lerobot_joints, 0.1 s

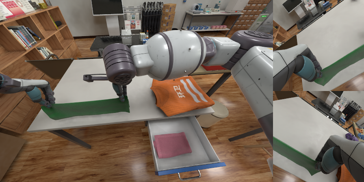R joints 119 30 -89 132 64 -96 101, 527 40 966, -18 0 -98, 98 0 -18, 0, tips 19 44 154, 25 65 155, 6 64 154. L joints 98 92 -68 133 72 -71 45, 525 404 964, -19 0 -98, -98 0 19, 0, tips 20 -46 154, 27 -66 155, 5 -64 154. Torso joints 400. Base. Head -6 49. Camera 225 -8 1348, 66 -6 -75, -10 -100 0
{"right_j1.pos": 119.1, "right_j2.pos": 30.2, "right_j3.pos": -88.6, "right_j4.pos": 132.3, "right_j5.pos": 63.9, "right_j6.pos": -96.5, "right_j7.pos": 100.5, "right_grip.pos": 0, "right_thumb_x.pos": 19.2, "right_thumb_y.pos": 44.2, "right_thumb_z.pos": 153.7, "right_index_x.pos": 25.4, "right_index_y.pos": 65.2, "right_index_z.pos": 155.0, "right_middle_x.pos": 6.1, "right_middle_y.pos": 63.6, "right_middle_z.pos": 153.7, "left_j1.pos": 97.8, "left_j2.pos": 91.9, "left_j3.pos": -67.8, "left_j4.pos": 133.5, "left_j5.pos": 72.4, "left_j6.pos": -70.5, "left_j7.pos": 44.7, "left_grip.pos": 0, "left_thumb_x.pos": 20.3, "left_thumb_y.pos": -46.3, "left_thumb_z.pos": 154.0, "left_index_x.pos": 26.7, "left_index_y.pos": -66.2, "left_index_z.pos": 155.0, "left_middle_x.pos": 5.3, "left_middle_y.pos": -63.6, "left_middle_z.pos": 154.1, "t1.pos": 400.2, "forward.pos": 0.0, "left.pos": 0.0, "turn_left.pos": 0.0, "pan.pos": -5.6, "tilt.pos": 48.8}

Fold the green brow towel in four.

{"right_j1.pos": 118.9, "right_j2.pos": 28.4, "right_j3.pos": -87.9, "right_j4.pos": 133.7, "right_j5.pos": 65.8, "right_j6.pos": -97.9, "right_j7.pos": 103.4, "right_grip.pos": 0, "right_thumb_x.pos": 24.2, "right_thumb_y.pos": 74.2, "right_thumb_z.pos": 142.0, "right_index_x.pos": 28.8, "right_index_y.pos": 44.3, "right_index_z.pos": 146.4, "right_middle_x.pos": 6.6, "right_middle_y.pos": 56.7, "right_middle_z.pos": 150.1, "left_j1.pos": 97.5, "left_j2.pos": 95.1, "left_j3.pos": -67.7, "left_j4.pos": 134.6, "left_j5.pos": 74.9, "left_j6.pos": -69.9, "left_j7.pos": 42.9, "left_grip.pos": 0, "left_thumb_x.pos": 24.7, "left_thumb_y.pos": -76.8, "left_thumb_z.pos": 141.1, "left_index_x.pos": 28.5, "left_index_y.pos": -47.0, "left_index_z.pos": 147.0, "left_middle_x.pos": 6.4, "left_middle_y.pos": -54.3, "left_middle_z.pos": 149.5, "t1.pos": 399.4, "forward.pos": -0.1, "left.pos": 0.0, "turn_left.pos": 0.0, "pan.pos": -5.7, "tilt.pos": 48.8}
